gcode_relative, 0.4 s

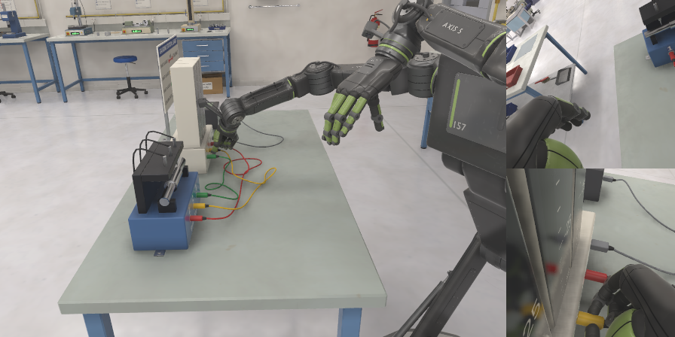R 501 -675 918, 42 -18 -89, -57 -82 -10, 0, tips 14 35 106, 18 57 108, 7 45 63, -10 43 56, -22 42 51. L 425 -11 1189, 0 0 -100, -100 0 0, 96, tips 15 12 123, 21 -106 124, 4 -106 125, -13 -107 122, -28 -104 102. Base. Camera 885 579 1446, -36 -84 -41, -91 40 -3

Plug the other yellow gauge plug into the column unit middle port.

T1 G91 G1 X1.6 Y-1.2 Z0.1 A0.1 B-0.2 C-0.2 S0.0
T1 M100 (thumb) -1.2 -0.9 -0.2
T2 G91 G1 X-0.4 Y-0.1 Z0.1
